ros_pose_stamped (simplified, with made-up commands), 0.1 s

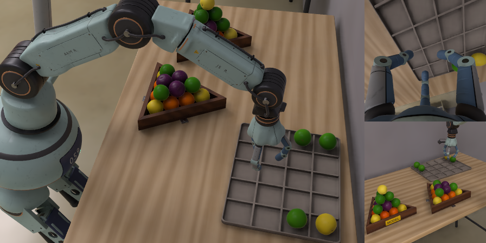R 625 11 122, 7 5 -100, 65 -76 0, 56, tips 0 -36 147, 31 18 146, -32 18 147. Base. Camera 614 -895 1113, -17 69 -70, 97 24 0
pose: {position: {x: 0.6247, y: 0.0113, z: 0.1217}, orientation: {x: -0.937, y: -0.348, z: -0.042, w: 0.013}}
gripper: {position: 0.0565}
thumb: {thumb_x: 0.0000, thumb_y: -0.0361, thumb_z: 0.1466}
index: {index_x: 0.0313, index_y: 0.0182, index_z: 0.1463}
middle: {middle_x: -0.0316, middle_y: 0.0181, middle_z: 0.1467}
base: {forward: 0.0000, left: 0.0000, turn_left: 0.000}

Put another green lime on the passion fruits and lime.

pose: {position: {x: 0.6616, y: -0.0310, z: 0.1191}, orientation: {x: -0.956, y: -0.282, z: -0.075, w: -0.011}}
gripper: {position: 0.0566}
thumb: {thumb_x: 0.0000, thumb_y: -0.0365, thumb_z: 0.1465}
index: {index_x: 0.0311, index_y: 0.0182, index_z: 0.1463}
middle: {middle_x: -0.0312, middle_y: 0.0182, middle_z: 0.1467}
base: {forward: -0.0002, left: 0.0000, turn_left: 0.000}
